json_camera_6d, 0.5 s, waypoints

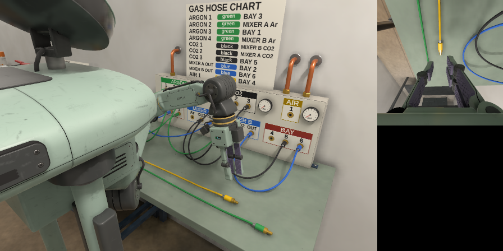R 128 134 683, 18 95 27, 63 -32 71, 30. Base. Camera 519, -1 -91 -41
{"arm": {"position": [0.128, 0.134, 0.683], "rotation": [-0.757, -0.037, 0.652, 0.626, -0.323, 0.710], "gripper": 0.030}, "base": [0.000, 0.000, 0.000]}

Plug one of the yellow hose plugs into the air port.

{"arm": {"position": [0.118, 0.216, 0.730], "rotation": [-0.777, -0.028, 0.629, 0.601, -0.330, 0.728], "gripper": 0.030}, "base": [0.000, 0.000, 0.000]}
